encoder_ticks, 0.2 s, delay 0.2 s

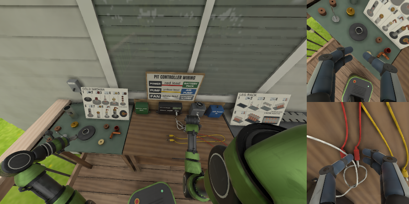R joints 27 -3 111 -12 -69 -162, 449 -434 28, 0 0 -100, -71 71 0, 21, tips 0 -19 145, 12 19 146, -12 18 147. L joints 36 4 132 58 -105 92, 497 369 231, 57 8 -82, 30 -95 12, 23, tips 0 20 145, 12 -20 147, -12 -20 147. Torso joints 677. Base. Head -17 46. Camera 110 -24 824, 66 -21 -72, -30 -95 0
2356,2016,3307,1908,1257,208,21,0,-19,145,12,19,146,-12,18,147,2463,2093,3544,2703,853,3097,23,0,20,145,12,-20,147,-12,-20,147,677,0,0,2048,1851,2570

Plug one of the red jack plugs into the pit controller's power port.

2355,2012,3300,1906,1268,211,14,0,-15,145,12,15,146,-12,14,147,2463,2093,3544,2703,853,3097,23,0,21,145,12,-20,146,-12,-20,146,677,0,0,2048,1852,2570
